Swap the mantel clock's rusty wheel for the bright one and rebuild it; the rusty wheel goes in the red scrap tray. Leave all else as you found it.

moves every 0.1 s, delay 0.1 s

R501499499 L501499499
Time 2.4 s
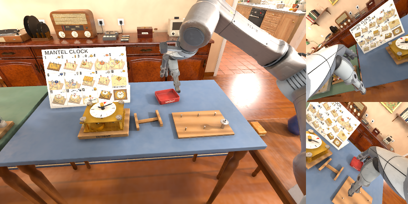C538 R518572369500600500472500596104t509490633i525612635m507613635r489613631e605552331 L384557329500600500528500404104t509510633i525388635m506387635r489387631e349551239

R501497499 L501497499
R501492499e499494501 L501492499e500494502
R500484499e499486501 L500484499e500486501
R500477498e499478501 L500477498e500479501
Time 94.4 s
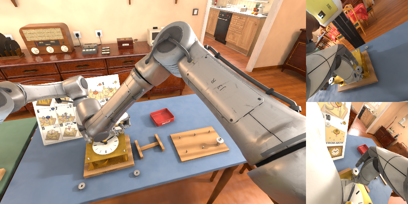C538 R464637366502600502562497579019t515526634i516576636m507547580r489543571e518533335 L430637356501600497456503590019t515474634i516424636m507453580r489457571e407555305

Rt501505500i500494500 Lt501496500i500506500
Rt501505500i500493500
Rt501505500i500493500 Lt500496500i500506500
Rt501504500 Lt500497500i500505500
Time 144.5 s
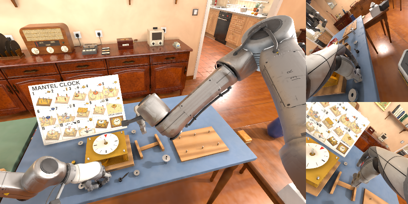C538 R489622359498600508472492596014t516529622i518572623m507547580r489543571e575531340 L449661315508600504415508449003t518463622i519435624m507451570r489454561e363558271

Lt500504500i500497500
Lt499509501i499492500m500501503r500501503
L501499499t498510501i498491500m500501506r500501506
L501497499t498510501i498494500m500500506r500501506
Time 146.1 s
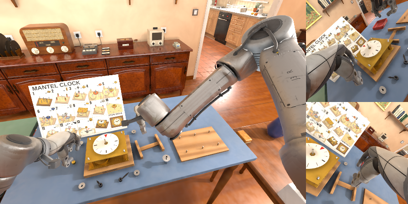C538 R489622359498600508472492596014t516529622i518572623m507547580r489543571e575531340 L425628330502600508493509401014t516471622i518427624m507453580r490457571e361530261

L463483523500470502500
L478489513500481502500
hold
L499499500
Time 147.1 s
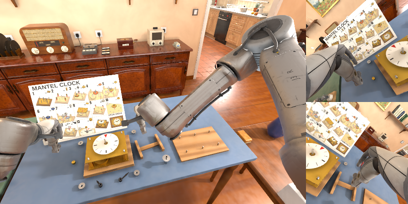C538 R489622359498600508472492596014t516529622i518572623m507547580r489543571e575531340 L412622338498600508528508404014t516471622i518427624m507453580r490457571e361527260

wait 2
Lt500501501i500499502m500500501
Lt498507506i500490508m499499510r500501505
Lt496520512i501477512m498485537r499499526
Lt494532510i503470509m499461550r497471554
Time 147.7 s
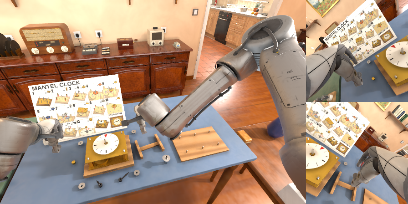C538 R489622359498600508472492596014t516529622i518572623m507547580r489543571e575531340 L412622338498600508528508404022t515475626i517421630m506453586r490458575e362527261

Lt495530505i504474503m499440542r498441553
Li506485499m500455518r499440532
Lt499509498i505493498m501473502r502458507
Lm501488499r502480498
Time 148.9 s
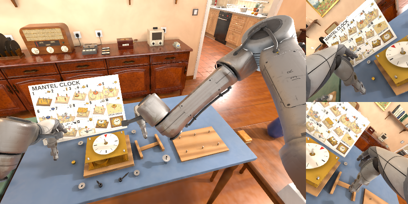C538 R489622359498600508472492596090t510496634i521608636m505595635r487583631e575531340 L412622338498600508528508404104t509510633i525392636m507387635r489387631e362527261

Rm502511500r501520498
hold
hold
Rm500501500
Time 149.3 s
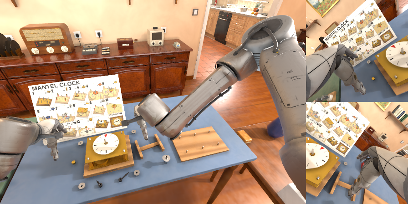C538 R489622359498600508472492596104t509490633i525612635m507612635r488613631e575531340 L412622338498600508528508404104t509510633i525392636m507387635r489387631e362527261

R499498499500502501500t501506501i500495501m500497500r500497500 L502498500500498499500t501495501i500498499m500503500r500503500
R493494498497506502500t501510501i500492501m500494500r500493500 L507494503498494497500t501492501i500501499m500506500r500507500
R488493498492513503500t502512501i500490500m500491500r500491500 L512493505496488493500t502489501i500504499m500509500r500510500
R486499499486524506500t502511500i500490500m500490500r500490500e480497503 L514499507492477487500t502489500i501505499m500510500r500510500e517491523
R486506500481532509500t502510500i500490500m500489500r500490500e480503504 L513506507488468482500t502490500m500511500r500510500e519493526
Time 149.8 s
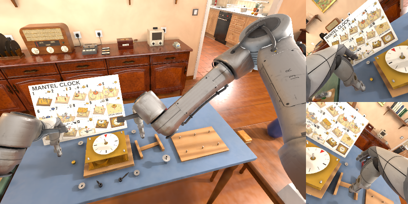C538 R486621358495600503482496598090t510499634i525604636m507606635r488606631e572530341 L415621339502600505536504407092t510502634i524396637m507393635r489394631e364525263

R486510500479535510500t501506500i500490500m500489500r500489500e483508504 L513509507487465480500t502490500i500505499m500511500r500511500e518497525
R487511499478536510500t501506500i500496500m500489500r500494500e485511504 L513511506487465480500t501496500i500507499m500511500r500506500
R488511498478536510500t501505500i500496500m500495500r500495500 L512511505487464481500t501496500i500509500m500505500r500505500
R488511497478536510500t500502500i500499500m499500500r500495500 L512512504486464480500t501497500i500504500m500504500r500504500
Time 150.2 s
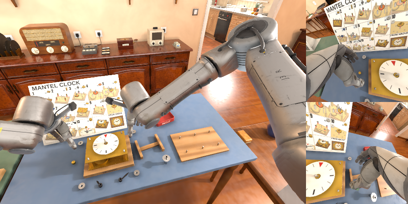C538 R479625357477595480528526592067t512509634i525592636m507593635r488594631e565532342 L421625342530595495572474436069t512490634i525404636m507407635r489406631e370524272

R489512498479536510500t501517498i500489499m500496499r500496500 L512513504486465480500i500505500
R489514498479536510500t500501500i500499500m500498500r500499500 L511514504487465480500t500493500i500504500m500504500e505513512
R490515497479536510500i501500500r500499500 L510514502487465481500t500501500i500500499m500501500
R491516496481532509500i500503500e503522502 L510516501488469483500t500501500i500501500
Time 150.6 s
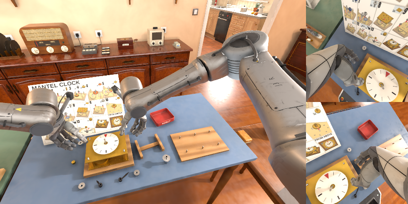C538 R473630356450582471562557554051t514520633i525585635m506588635r488590631e564540344 L427630344558581501580442485060t512487634i525411635m507411636r489410631e373528277

R494519497488519506500e499521502 L507519500493481489500
R497519498495507503500e498517501 L504519500i500501500
R499512499 L502511500500499499500
R501504499
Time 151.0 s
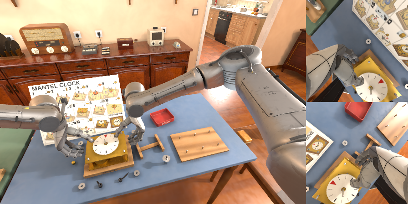C538 R469637356434571475568570521059t512513634i525588635m507589635r488589631e565548344 L430637345570571512569429516060t512487634i525411635m507411636r489410631e372535279

L501497499
hold
hold
hold
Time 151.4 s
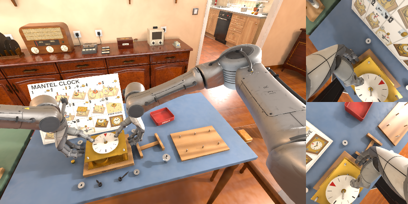C538 R469637356434571475568570522060t512513634i525588635m507589635r488589631e565548344 L430637345570571512569429516060t512487634i525411635m507411636r489410631e372535279

R496499497500501500500 L506499501
R491499494 L512499502500501501500e509499512
R487499493 L515499502
R487499494 L514499502
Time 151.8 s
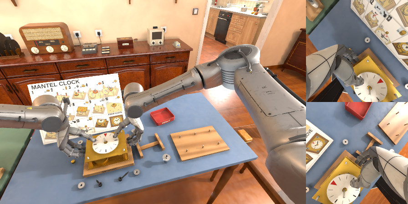C538 R468637355434571475568570521060t512513634i525588635m507589635r488589631e563548344 L433637346570571511569430515060t512487634i525411635m507411635r489410631e374535281

R490500496 L512500502
R492498498 L509498502
R496495498 L505496500
R500492498 L502492499
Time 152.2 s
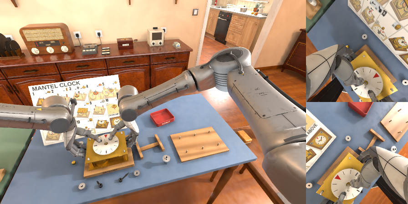C538 R463639354434571475568570521060t512513634i525588635m507589635r488589631e559550345 L437639347569571511570430515060t512488634i525411635m507411636r489410631e376536284

R501491499 L501491499
R501489499 L501490499
R501484499 L501485499i500503501
R501480499 L501479498r499502500
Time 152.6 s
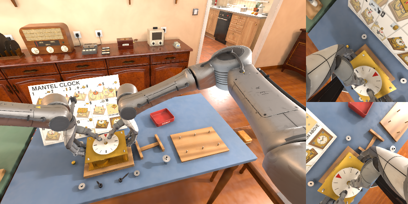C538 R463636353434571475568571521061t512513634i525591635m507589635r488591631e559548344 L438636347570571511569430515061t512488634i525409635m507411635r489409631e376535283

R501475498i500497500 L501474498r499503500
R500472498 L501471499i499505500
R500475499i500496500r501497500 L501476499
R501483499 L501483499i500506500r500504500
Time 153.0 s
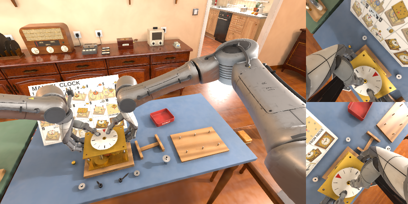C538 R463627353434571475568571521061t512513634i525591635m507589635r488591631e561543344 L438627347569571511569430515061t512487634i525409636m507411635r488409631e375530280

R501491499i500495500 L501491499
Ri500495501r500496500 Le504498503
R500498499e495498500
Li500505499r501503500
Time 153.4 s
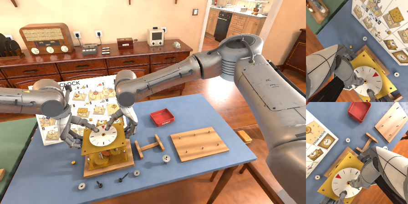C538 R463623353434571475568571521060t512513634i525590635m507589635r489591631e561541344 L438623347570571511569430515061t512487634i525411636m507411636r488410631e375527279

hold
Ri499495500
hold
R501496499i499495499r499496500 L502495499i499503500
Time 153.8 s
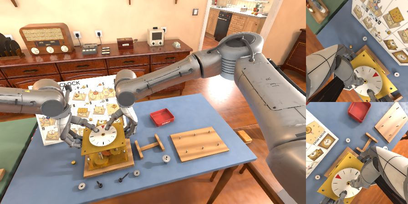C538 R463623353434571475568571521060t512513634i525590636m507589635r489590631e561540344 L438623347570571511569430515060t512487634i525412635m507411636r489410632e376527279

R504487499 L505487500
R512481500500501500500i500495499 L513481501
R529484503i500496500r500497499 L530483505499501500500
R545490506500501500500 L547489508499502500500r500504499
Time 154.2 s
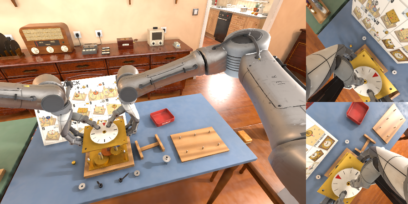C538 R466618354434571476568571520059t512513634i525587635m507589635r488589632e564537343 L441618347570571511569430515060t512488634i524412635m507411635r489410632e377525279

R555495509499501500500i500497500 L556495511i500503501e536500532
R557498509499501499500i500497500 L557498511r499504499
R555499508499501499500r501498500e541496487 L556498510500501500500
R554499507e540496485 L555497509500502500500
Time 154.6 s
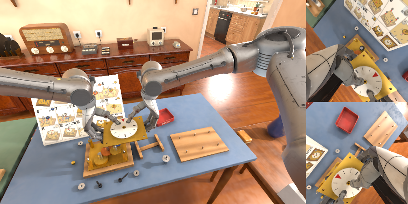C538 R487617357433571476568571519060t512513634i525588635m507589635r488589631e581535339 L462617352570571509570430515060t512488634i525411636m507411635r489411631e388524290

R553498507500501500500e539497483 L554497509500502500500r500503500
R554499507499502499500 L554498509
R554499508 L555498510500501500500
R554499508 L554498510500501500500r500503500
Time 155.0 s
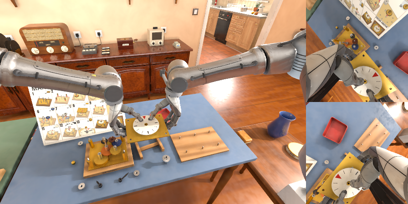C538 R510617361433570477569571517060t512513634i525589635m507589635r489589631e599533331 L485617356570571507570430513061t512488634i525411636m507411635r488411631e405526300

R553498508500501500500 L553498509500502499500e547510518
R553498507500502499500 L553498509500502499500i500505499
R553498507 L553497509
R553498507499501499500i500496501e523497479 L553498509500501500500r501503500
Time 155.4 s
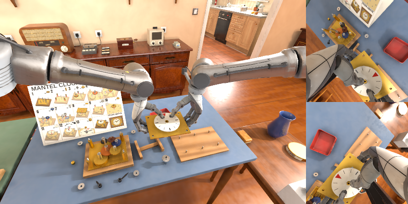C538 R532617365432570478569571515060t512513634i525589635m507589635r489590631e614533321 L507617360570571504570430512060t512488634i525411635m507411635r488410631e423529307

R554499508r500497500e520497480 L553498510500501500500
R552501508500501499500e518498481 L552501510500501500500
R548512506500502499500 L548511509
R539523505r499497500 L539523507500501499500i500503500
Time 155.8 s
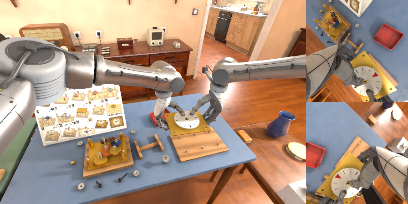C538 R554618369432570479569571514060t512513634i525590636m507589635r489589631e623532311 L529618365570571502571430512060t512488634i525412635m507411635r489410631e444535311

R522538502499501499500i499495499 L522537504
R507545500499501499500 L507544502501501500500e516545501
R499543498e494512510 L499543500501501500500i500503501e507546500
R498535497500501499500i500496500e493516512 L498535498r499503500e505540499
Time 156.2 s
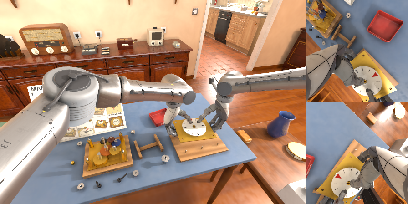C538 R562634370432570479569571511060t512513634i524589635m507589635r488589631e625537311 L537634367570571501571430510060t512488634i525412635m507411635r489410631e456550311

R499525497 L499525497e505529497
R500517497501501499500r501498500 L500516497i500504500
L499507498r500504500
R498501498
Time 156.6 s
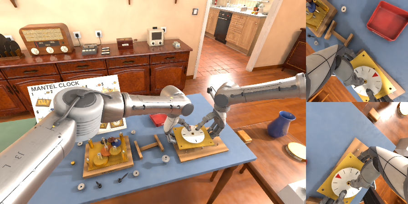C538 R563644370432570480570571511060t512513634i525589635m507589635r489590631e623542314 L537644367571571501570430510061t512488634i525411636m507411636r488410631e457562310

L497498499500500500500
hold
L499498498
Ri500495500
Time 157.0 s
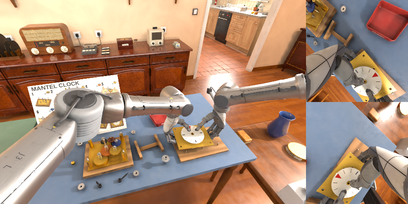C538 R562645370432570480570571511060t512513634i525589635m507589635r489590632e623543314 L537645367571571501570430510060t512488634i525411636m507411636r489410632e458562310

R499500498 L499499497
R497504498499498499500r500497499 L497503497499498500500
R496508498498497499500 L496508496498497499500
R496509499498498499500 L497509497i500504499r500504499
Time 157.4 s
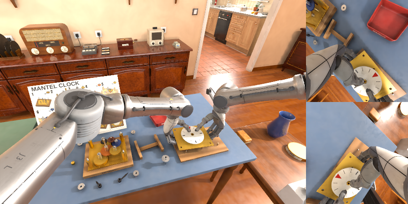C538 R562646370432570478570571512060t512513634i525589635m507589635r489589631e623543315 L537646367571571501570430512060t512488634i525411636m507411636r489410632e457563311

R498508499 L498508498
R499506498 L498506498
R499504497r500497500 L498503498
L498500498i499503500r500503500
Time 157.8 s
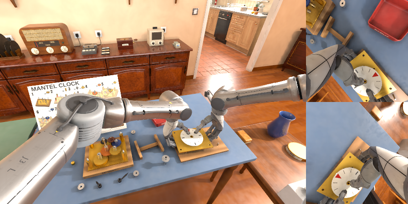C538 R562650370433570477570571512059t512513634i525588635m507589635r489589631e621545316 L537650366571570501569429513059t512488634i525412635m507412635r489411631e458566310

hold
Li499502501m500498500
Rr499498501 Li500502501
R499500498502500500500i500497500r499499501 L499499498502500501500r500502500
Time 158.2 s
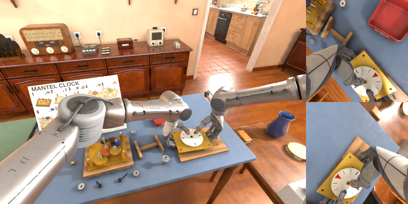C538 R562650370433571477570570512059t512513634i525588635m507588635r489589631e621546317 L537650366571570501569429513059t512488634i524413635m507413635r489411631e458566310

R500500497508501501500m500502500 L500499498508501502500m500497500e497501501
R502500495512502503500i500498500 L499499497512502502500i500501500e489503502
R507499496509501503500r500499499 L494499496509501501500
R511499499i499498501m500505501r501501499 L488500496i500502500
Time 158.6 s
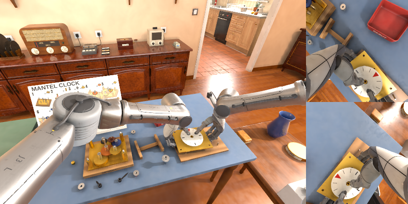C538 R563650370431571486569570519058t512513634i525588635m506586635r488588632e624545314 L537650366569572508571430504060t512488634i525411636m506412635r489412631e455566311

R515500502 L483499497m500497501
R516497502m500506501 L481496497r500498500
R517486501i500501500 L482485497i500499500
R514478500i501502499m500505500 L486477496i500498500m500501500
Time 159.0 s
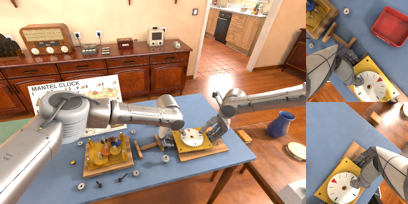C538 R569649371431571487569570520059t512513634i524586636m506590636r489589631e627544310 L530649365569571509571430504060t512488634i525413636m506409636r489412631e448564312

R507483499m500499500 L492482496
R501493498m500497499
Ri500501500m500497500 Lm500501500
hold
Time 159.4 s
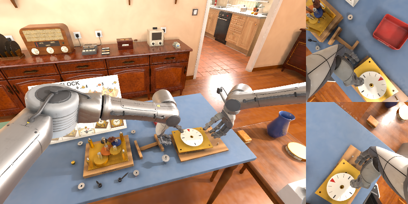C538 R572644371431571487568570519060t512513634i525588635m506590635r489589631e629541308 L528643365569571509571430504061t512488634i525411636m506410636r489411631e442560313

hold
hold
R499498498 L498498498
R499498498 L498498498
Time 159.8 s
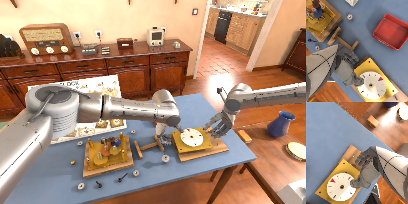C538 R572644371431571487568570519060t512513634i525589635m506589636r489589631e629541307 L528643365569571509571430504060t512488634i525411636m506411636r489411631e443560312

hold
R499498499 L499499498
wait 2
R487485498501489497500 L499478499500504502500
R473472497502477494500e488490512 L497457499500509504500e504472502
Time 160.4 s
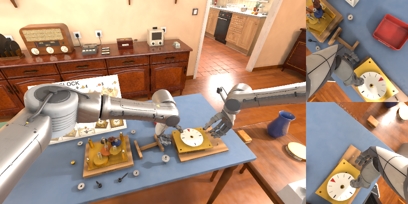C538 R572643371431571487568570519060t512513634i525589635m506589636r489589631e629541307 L527643365569571509571430504060t512488634i525411636m506411636r489411631e442560312

R456472496505462490500 L486447497500516507500e497463500
R445481494508451489500 L472453494500521509500e489465499
R439487493510446489500 L456469491501524511500
R439488492511446491500 L446486488501524511500
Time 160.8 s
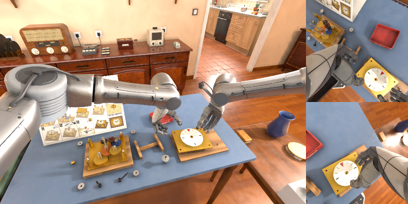C538 R557635369453580463557560556060t512513634i525589635m506589636r489589631e622538315 L521626363563577496577437488060t512488634i525411636m506411636r489411631e439547313

R439488490513445494500 L441495486502524511500
R441488488514445497500e473502521 L440497485503524510500
R442488487515446501500e476501517 L441498484504524510500
R443489487515446503500e480502514 L441498484505523510500e459485486
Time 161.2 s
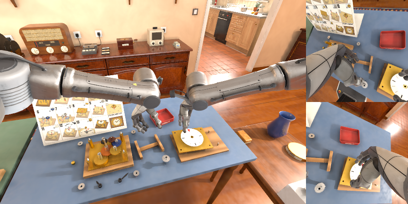C538 R534631366497591458501542591060t512513634i525589635m506589636r489589631e610539325 L498622358546586480576450459060t512488634i525411636m506411636r489411631e423539309

R444489486514446506500e482504512 L441498485506523509500e458486483
R445489486512446509500e484504510 L441499485506523508500e456489480
R446490487510446512500e483501510 L441499484506523508500e454492476
R448490488508446513500 L441499483507523508500e452494472
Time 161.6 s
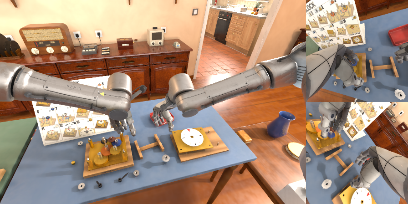C538 R511626362515597484432522570060t512513634i525589635m506589636r489589631e602539331 L473622352527593476564464432060t512488634i525411636m506411636r489411631e404533302

R453490490505451513500 L443499484508523506500e451497468
R459491492503458513500 L444499484508522505500e451500464
R473493495501473509500 L444499484508521504500e452500459
L442500483509522504500e451503452
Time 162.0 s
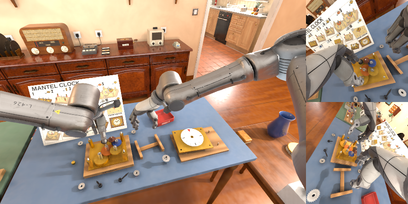C538 R492623359504600500400504508060t512513634i525589635m506589636r489589631e592535335 L449622346510598481540478411060t512488634i525411636m506411636r489411631e383531289

R499498499 L442500482510523503500e452506445
L443499482510522502500
R500499499500500501500 L448499484509520501500
L454499487507517501500
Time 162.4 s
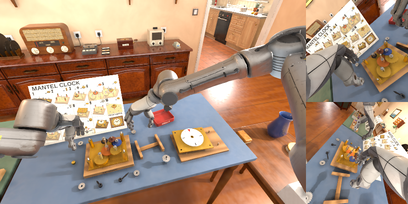C538 R489622359500600500400500498060t512513634i525589635m506589636r489589631e590535336 L424622340501600493509493401060t512488634i525411636m506411636r489411631e363532266

L471500492505511500500
R501500499 L488500497502504500500
hold
L502499500
